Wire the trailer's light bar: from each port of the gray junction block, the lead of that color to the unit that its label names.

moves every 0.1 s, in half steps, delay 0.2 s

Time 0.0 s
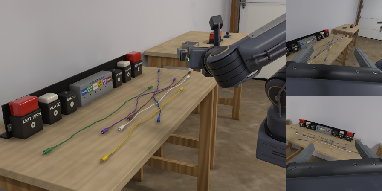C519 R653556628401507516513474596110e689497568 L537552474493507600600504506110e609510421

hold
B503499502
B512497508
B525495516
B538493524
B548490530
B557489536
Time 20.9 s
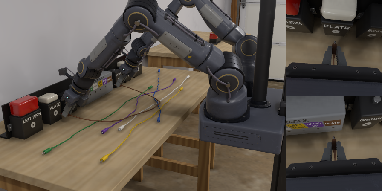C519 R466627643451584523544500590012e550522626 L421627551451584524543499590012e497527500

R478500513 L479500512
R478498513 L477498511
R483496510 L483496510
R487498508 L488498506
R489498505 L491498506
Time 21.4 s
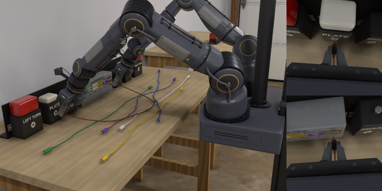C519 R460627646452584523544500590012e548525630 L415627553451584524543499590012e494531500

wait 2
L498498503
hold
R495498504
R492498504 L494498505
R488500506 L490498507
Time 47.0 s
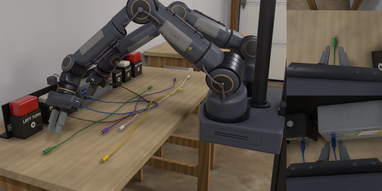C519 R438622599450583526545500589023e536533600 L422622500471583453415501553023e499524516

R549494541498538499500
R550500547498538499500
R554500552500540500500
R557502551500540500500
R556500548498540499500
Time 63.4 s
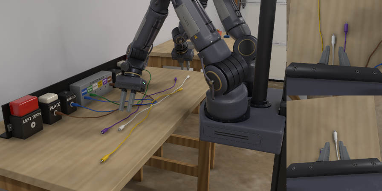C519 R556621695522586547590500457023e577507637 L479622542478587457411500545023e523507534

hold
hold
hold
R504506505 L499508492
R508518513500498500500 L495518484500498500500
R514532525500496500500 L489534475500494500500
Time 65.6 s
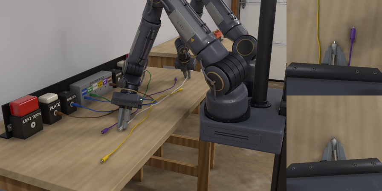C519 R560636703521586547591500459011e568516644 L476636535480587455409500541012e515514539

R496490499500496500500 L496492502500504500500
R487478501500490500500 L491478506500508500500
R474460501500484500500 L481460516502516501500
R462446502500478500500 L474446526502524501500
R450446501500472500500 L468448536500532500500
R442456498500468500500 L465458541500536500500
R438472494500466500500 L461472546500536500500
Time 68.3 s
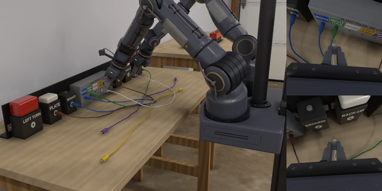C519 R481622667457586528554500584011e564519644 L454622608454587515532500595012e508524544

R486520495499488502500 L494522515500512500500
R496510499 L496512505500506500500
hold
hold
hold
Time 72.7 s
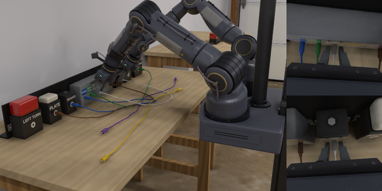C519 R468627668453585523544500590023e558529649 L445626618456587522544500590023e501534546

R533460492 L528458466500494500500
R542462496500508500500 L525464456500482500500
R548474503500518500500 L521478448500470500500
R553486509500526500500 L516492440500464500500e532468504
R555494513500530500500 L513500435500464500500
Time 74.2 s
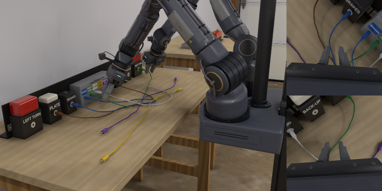C519 R508620676475585546588500548023e570509634 L456620574453587483466500594023e517513539

R563502516500532500500 L516502430500462500500
R563502516501532498500 L517502429498462499500
R564502517500532497500 L518502431497462500500
R563502516500532500500 L518502431500462500500
R565502516500532500500 L518502434500464500500
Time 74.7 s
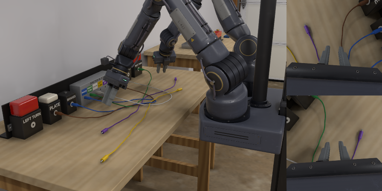C519 R524621681489585551598500521023e573507633 L460621556461587468437500577023e518511536

R562502513500530500500 L517502433500464500500
R557502514500526500500 L516502437500466500500
R545502510500522500500 L514502446500470500500
R532500506500516500500 L511502461500478500500
R522500504500510500500 L507500473500486500500
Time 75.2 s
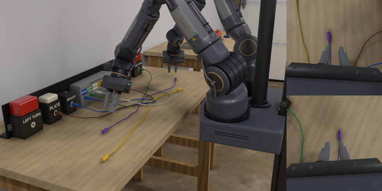C519 R539622685503585552600500495023e576506633 L464622539474587458415500553023e517510532

L505498486500494500500
hold
hold
hold
hold
L500500500
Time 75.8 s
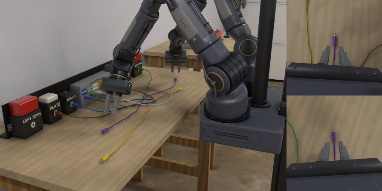C519 R541622685504585552600500492023e576506634 L465622537475587457413500549023e517510530

hold
R502500501 L502500501
hold
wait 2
R502506504500502500500 L497506490500498500500
R504518515 L493518482500496500500
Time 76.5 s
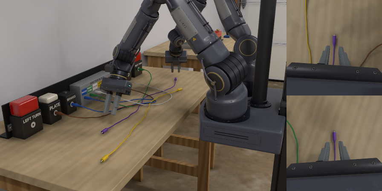C519 R541622686504585552600500492023e576506634 L465622537475587457413500549023e517510531

R504532528500504500500 L487532473499494502500
R504542535500506500500 L486542468499492502500
R505542531 L487542471500494500500
R505536521 L493538480
R505530511 L498532486
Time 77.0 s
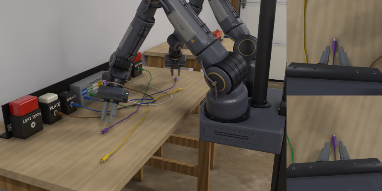C519 R541630692506586551599500488023e569512638 L462630531478586455411500545023e512515533

R501526506 L499526492500500500500
R500514503 L499514494
hold
hold
R503500500500500500477 L501500498500500500477
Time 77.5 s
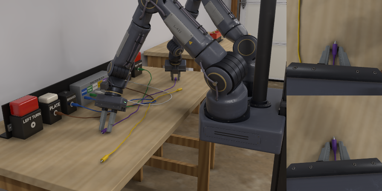C519 R542636694506586551599500489023e564516639 L461636529478586455410500544023e509518534

hold
hold
hold
hold
hold
hold
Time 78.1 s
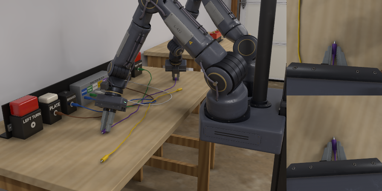C519 R542636694506586551599500488012e564516639 L461636529478586455410500544012e509518534

hold
R496492499500498500500 L498488503500504500500
R490480503500494500500 L493474510500510500500
R482462504500488500500 L486454522500520500500
R474450506500482500500 L481444536500528500500
R464450506500478500500 L480448547500534500500
R456458505500476500500 L478460558500538500500
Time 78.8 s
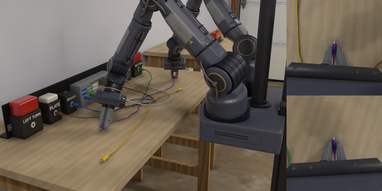C519 R538629695502586552600499497012e570512639 L458628534472586458417501556012e512514531

R451470506500472500500 L477474565499540502500e512494511
R451478506502468501500 L478484571502540501500e507500518
R449486505502466501500 L481492573502538501500e500506517
R445490504500466500500 L482496576500538500500
R443494503499466502500 L486498584500540500500
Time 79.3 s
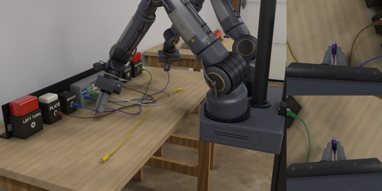C519 R527622697490585551598499519012e575511641 L453622549461586469438500579012e515512533

R444498502499468502500 L491498587500540500500
R446498496500468500500 L498496590502540501500
R447496491500468500500 L504498597502540501500
R449496488502466501500 L509498603502540501500
R452498485502466501500 L515498608500540500500
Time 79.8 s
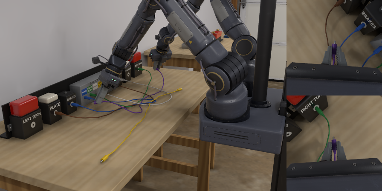C519 R512621698476586545588499548012e575514647 L450621572452586484470500595012e514516538

R454498479500468500500 L522498613500538500500
R458496477499468502500 L526498613500536500500
R460498473499466502500 L531498614501536498500
R463500473500468500500 L532498612503536500500
R464502474500468500500 L533500614502536501500e503530544
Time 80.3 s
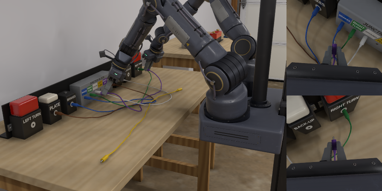C519 R499621693463586536570500571012e576518652 L455621601450586501504501600012e513521547

R467508478500468500500 L533502611502536501500e503534547
R469516485500474500500 L524510596500534500500
R468524486500480500500 L510522574500530500500
R476522492500486500500 L498528540503522500500
R486518495500490500500 L494526518503516500500
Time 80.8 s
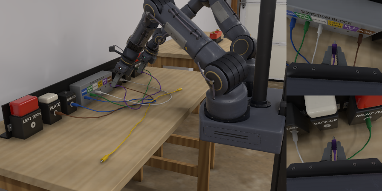C519 R490624688455586526549500587012e576525659 L462623629453587516535501594012e512531558

R497508498 L496514505
hold
R501498498 L500498497
hold
hold
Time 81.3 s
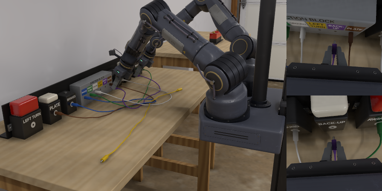C519 R487627688454586523544500590012e575528661 L461628634455587522543500590012e510534558

hold
L501498496
hold
L501496496
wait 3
R496498499 L496498499
R489496502 L490498503
R481496506 L482498507
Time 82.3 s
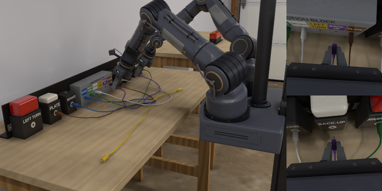C519 R487627688454586523544500590012e575528661 L461627633455587522543500590012e510534558

R477496508 L476498510
R477496508500500503500 L477498508
R481496506 L480498507
R486498505 L486498505
R489496505 L490498503
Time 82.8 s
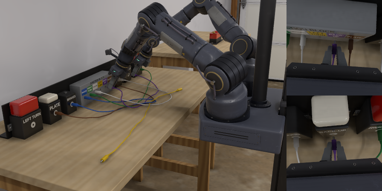C519 R482627690453586523544500590012e572532663 L456627636455587522543500590012e508538559

hold
R493496502
hold
hold
R490496503 L490496500
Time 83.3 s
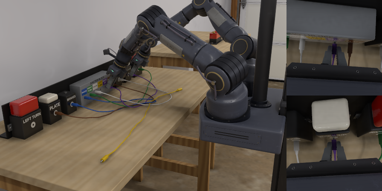C519 R481627691454586522544500590012e572533663 L455627637456587521544500590012e507540559

R486496505 L485496504
R484496505 L482496504
R481494509 L481496506
R479494509 L478496506
R482494507 L482494504
hold
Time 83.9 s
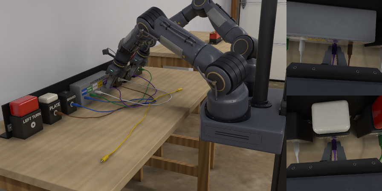C519 R479627692455586522544500590012e571535664 L453627637456587521543500590012e506542560

L485494504
R492496501 L493496500
R500496500 L498496496
R502496497 L502496494
R502496497 L502496494
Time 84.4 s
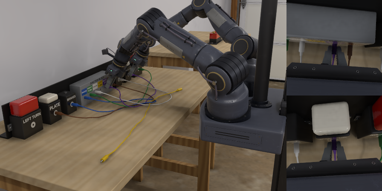C519 R479627692454586522544500590012e571534663 L453627637456587521544500590012e506541560

L502496494
hold
hold
R500498497 L498498496
R498498499500500500511 L497498498499500502511
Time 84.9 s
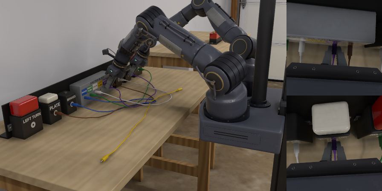C519 R479627692453586523544500590012e571533663 L453627637455587522544500590012e507540559

hold
R498498499
L498500496
hold
hold
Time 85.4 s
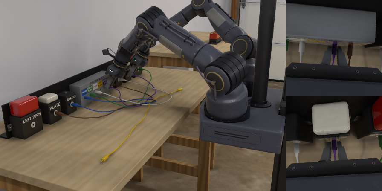C519 R479627692453586522544500590023e571534663 L453627637455587521544501590023e507541560

hold
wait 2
R506488495 L505488496
R514476491 L511478491
R526462482500502500500 L521464481
R537458473500506500500 L526456467500498500500
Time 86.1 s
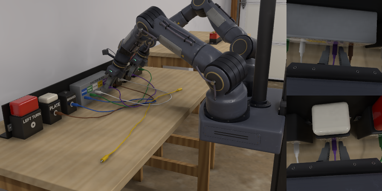C519 R480626691453586522544500590023e572532663 L453626637455586521544501590023e507539559

R538464471500518500500e508446459 L524460443500488500500
R533480475500528500500 L517476423501476498500
R530490472498536499500 L511490407501470498500e524450470
R533496472498538499500 L507498399500468500500e524454470
R534498470498538499500 L509500395500468500500e520458470
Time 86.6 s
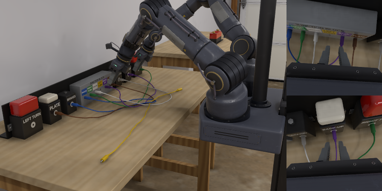C519 R489618685458586530559501580023e574520652 L459619621452587516531500595023e512525551

R535500469500538500500 L508500394500468500500
R535502469500538500500 L508502397500470500500
R538502468498538499500 L508502394498470499500
R538502468498540499500 L509502395498468499500
R536502467498538499500 L510502398500468500500
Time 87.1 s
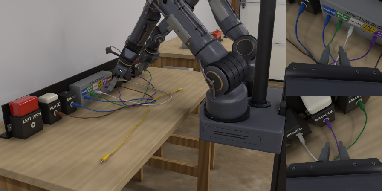C519 R497619678469586541581501559023e569513640 L460619597450586503506500600023e517515542

R536502467500538500500 L509502395499468502500
R535500469500538500500 L510500398497470500500
R536502467498538499500 L511500397498470499500
R536502467498538499500 L511502397500470500500
R539502467498538499500 L509502395500468500500
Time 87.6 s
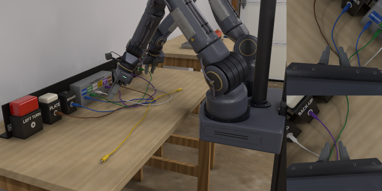C519 R506619670485586548596502528023e567510632 L462619571451586489478500598023e520509533

R538502466498538499500 L510502398500468500500
R538502466498538499500 L511502397500468500500
R538502466500536500500 L511502397500470500500
R538502466499536502500 L511500399498470499500
R536502467497538500500 L511500399498470499500
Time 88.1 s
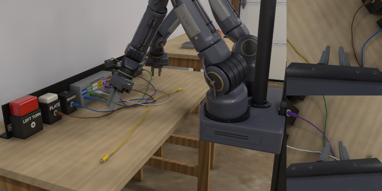C519 R515620661502587549600501494023e565509626 L465620544456586476452499588023e522505524

R536502467498538499500 L513502398500470500500e507494473
R536502464498538499500 L513502398500470500500
R539502464498538499500 L513500398500468500500
R539502464498538499500 L513500398499468502500
R538502466498538499500 L513502398499468502500
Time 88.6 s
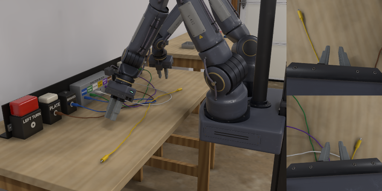C519 R524621653518588545592501461023e564509623 L467621518464587465430500572023e524503515

R536502464497538500500 L513502401498470499500
R534502468497534500500 L512502409498472499500
R530502470500530500500 L511500424500476500500
R524500478500522500500 L507498446500484500500
R515500486498514499500e497498490 L505498466500490500500
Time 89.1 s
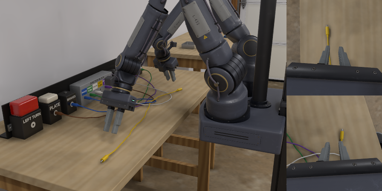C519 R533622644531588535575500433023e564508621 L470622492475586456413500550023e523503508

Re498500493 L503498485
R504500498500502500500 L504498495
hold
hold
hold
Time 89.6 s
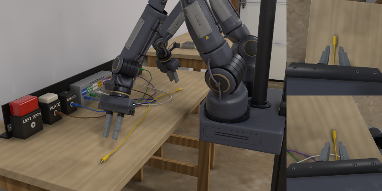C519 R536622641535588532568500427023e563508620 L470622486478587455410500544023e523503506

hold
L503500502
R502500501 L502500504
hold
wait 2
R508506506 L500506493
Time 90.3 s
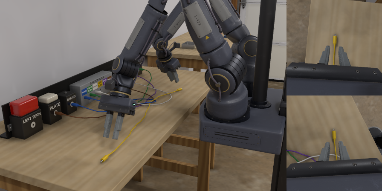C519 R536622641534588532568500427023e563508620 L470622487478587455410500545023e523503506

R515518513 L495516484499498502500
R523532522500502500500 L487532473499496502500
R528542526 L484542468500496500500
R526542522 L488542472
R519538514 L493538480
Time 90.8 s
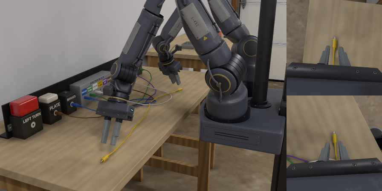C519 R540628645535588532568500426023e561510622 L468628482479586454410500543023e516508509

R511530508 L498530489
R508526506 L500524493
R505514504 L500514497
hold
R503500500499500502477 L502500501500500500477
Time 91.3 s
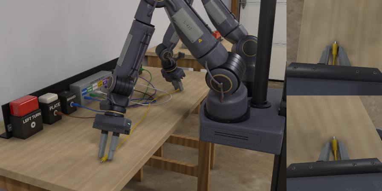C519 R542636647535588532568500426023e557514623 L466636479479586454409500542023e510513512

hold
hold
hold
hold
hold
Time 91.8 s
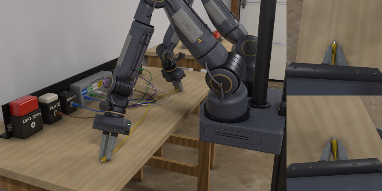C519 R542636647534589531568500426012e557514623 L466636479479586454409500542011e510513512

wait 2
R496492502500496500500 L499492502500502500500
R489480505500490500500 L492482504500506500500
R475464507500482500500 L480466510500514500500
R464452508500474500500 L471454516500520500500
R454450509500468500500 L462452522499522502500
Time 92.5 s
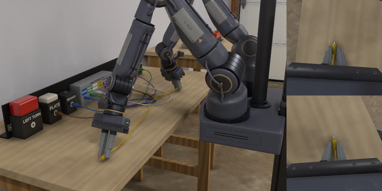C519 R539631648531588534574500433012e559512623 L463631480476586456413500549011e512511510

R447458508500464500500 L456456527500526503500
R441470506500462500500 L452466529500528500500
R439478505502462501500 L450474528500530500500
R438488504502462501500 L446484533500532500500
R436494503500462500500 L444490536502534501500
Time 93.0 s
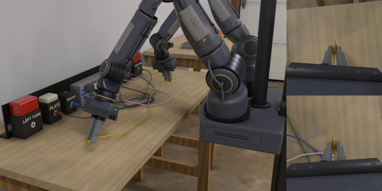C519 R525622650520588542590500457012e563509622 L452623486467586462425501566011e517508504

R433496503500462500500 L441494536500534500500
R433496500499462502500 L441494536500532500500
R437498498499462502500 L444496536500532503500
R436498496499462502500 L447496535500532503500
R437498491502462501500 L451496536500532500500
